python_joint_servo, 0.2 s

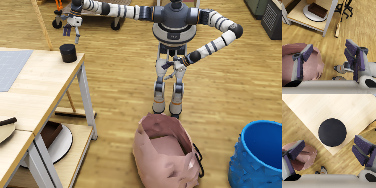R joints 140 70 89 60 73 98 26, 443 -620 983, 28 -26 -92, -67 -75 0, 120. L joints 119 34 57 109 -40 -16 138, 381 -36 751, -2 -79 -62, -94 -20 29, 86. Torso joints 384. Camera 1678 -3 1631, -76 -11 -64, -14 99 -1
right.servo_j([2.451, 1.227, 1.558, 1.044, 1.283, 1.710, 0.460])
right.gripper.move(0.120)
left.servo_j([2.069, 0.589, 0.988, 1.903, -0.693, -0.282, 2.402])
left.gripper.move(0.086)
torso.move(0.384)

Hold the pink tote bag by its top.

right.servo_j([2.393, 1.252, 1.537, 1.029, 1.304, 1.649, 0.454])
left.servo_j([2.074, 0.576, 0.973, 1.899, -0.694, -0.266, 2.408])
